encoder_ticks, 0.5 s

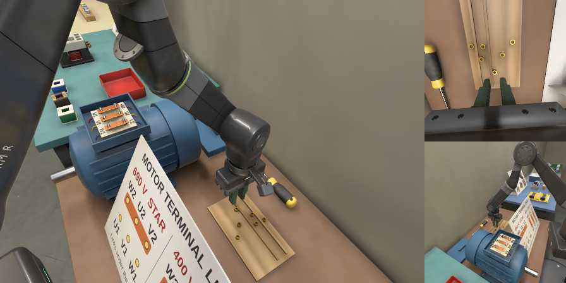R joints 1 58 84 0 39 -78, 582 -74 71, 0 0 -100, -97 24 0, 18. Torso joints 496. Base. Camera 270 -278 629, 52 49 -70, 69 -72 1
2060,2705,3000,2052,2487,1165,18,496,0,0,2048

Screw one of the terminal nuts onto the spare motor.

2066,2749,2990,2046,2452,1126,18,496,0,0,2048
